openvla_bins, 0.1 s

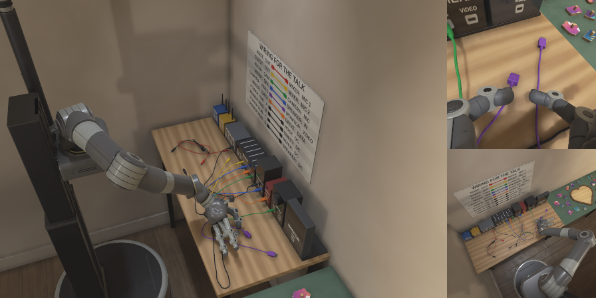R 64 338 1683, 69 68 24, -23 52 -82, 21, tips 0 -23 158, 30 125 157, 0 21 160, -30 124 158. Base. Camera 1382, -1 -77 -64

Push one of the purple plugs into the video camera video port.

130 126 127 130 124 141 36 128 128 128 128 128 128 128 128 128 128 128 128 128 128 128
